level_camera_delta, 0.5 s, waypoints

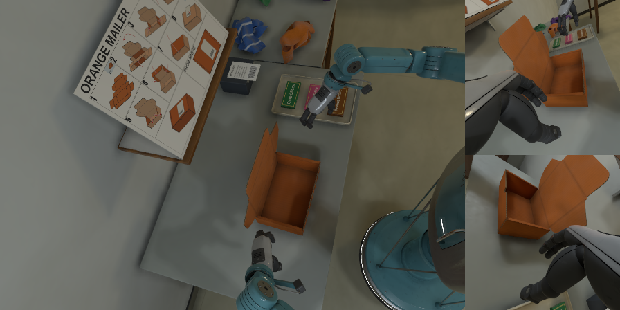R 100 1002 573, 1 100 1, -85 2 -52, 68, tips 16 4 125, 21 87 126, 4 87 125. L -65 954 144, 22 97 9, 27 3 -96, 50, tips 15 -13 125, 21 -78 125, 4 -79 125. Base. Camera 1906, -17 89 41, 98 18 0

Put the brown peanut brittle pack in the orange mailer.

R552511580500562502501t499500500i500500500m500500500 L480487467509444481499t500499500i500500500m500500500
